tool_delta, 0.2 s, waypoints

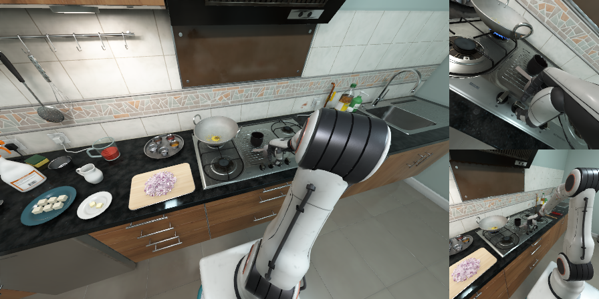R 279 636 605, -2 100 -1, -28 1 96, 8, tips 22 45 176, 23 89 177, 8 62 104, -14 57 93, -30 56 84. Base. Head -16 42. Camera 679, 0 67 74, 100 0 0

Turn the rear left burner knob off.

R500500500500500500497t500501500i501499500m500500500r500500500l500500500
